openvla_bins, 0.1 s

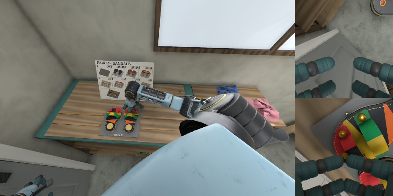R -113 63 742, -16 49 85, -58 65 -49, 2, tips 19 -8 108, 19 10 109, -19 5 108, -19 -5 108. L -429 405 450, -11 49 87, 63 71 -32, 22, tips 19 19 109, 19 -19 109, -19 -19 109, -19 19 109. Base. Head -40 53. Camera 1564, 0 -60 -80

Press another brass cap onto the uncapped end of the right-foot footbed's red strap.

116 132 129 128 118 115 0 128 128 128 128 128 128 128 128 128 128 128 128 128 128 128 128 128 128 49 128 128 128 128 128 128 128 128 128 128 128 128 128 128 128 128 128
